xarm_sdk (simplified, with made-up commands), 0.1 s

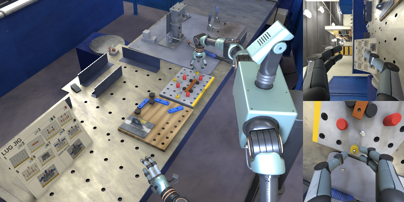R 259 -795 55, -1 1 -100, 100 -1 -1, 27, tips 0 -23 146, 12 22 146, -12 22 146. L 500 199 256, 65 -76 2, 5 2 -100, 55, tips 0 37 145, 12 -35 146, -12 -35 146. Base. Camera 364 915 1283, 10 -73 -67, -99 -11 -3
right.set_servo_cartesian([258.6, -794.7, 55.5, -179.6, -0.7, 89.5])
right.set_gripper_position(185)
right.move_thumb(0.0, -22.7, 145.5)
right.move_index(11.5, 21.9, 146.2)
right.move_middle(-11.5, 21.7, 146.4)
left.set_servo_cartesian([499.7, 198.9, 256.1, -89.1, 2.9, -139.1])
left.set_gripper_position(371)
left.move_thumb(0.0, 36.7, 145.4)
left.move_index(11.5, -35.5, 146.3)
left.move_middle(-11.5, -35.5, 146.3)
base.move(0.0, 0.0, 0.0)

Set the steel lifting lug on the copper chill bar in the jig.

right.set_servo_cartesian([259.2, -794.3, 75.0, -177.9, -2.8, 89.4])
right.set_gripper_position(189)
right.move_thumb(0.0, -23.2, 145.7)
right.move_index(11.5, 22.6, 146.7)
right.move_middle(-11.5, 22.5, 146.7)
left.set_servo_cartesian([500.5, 198.7, 255.8, -89.1, 2.8, -139.1])
left.set_gripper_position(374)
left.move_index(11.5, -35.8, 146.3)
left.move_middle(-11.5, -35.8, 146.3)
base.move(0.1, 0.0, 0.0)
